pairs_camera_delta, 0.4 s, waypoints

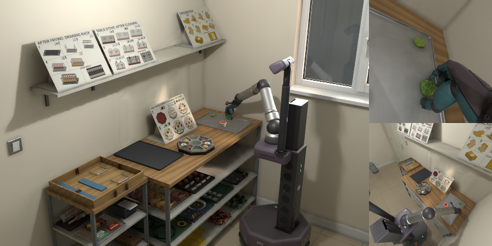R 381 -48 3836, 0 93 37, -48 -33 81, 34, tips 15 13 124, 15 81 125, 7 44 74, -10 40 66, -21 39 59. Base. Camera 1406, 0 -93 -37

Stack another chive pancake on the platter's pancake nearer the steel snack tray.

position x=+0 y=+0 z=+0 grip=-9 thumb thumb_x=+0 thumb_y=+6 thumb_z=+0 index index_x=+0 index_y=-7 index_z=+0 middle middle_x=+0 middle_y=+0 middle_z=+0 ring ring_x=+0 ring_y=+1 ring_z=-1 little little_x=+0 little_y=+0 little_z=+0 | base forward=+0 left=+0 turn_left=+0.0
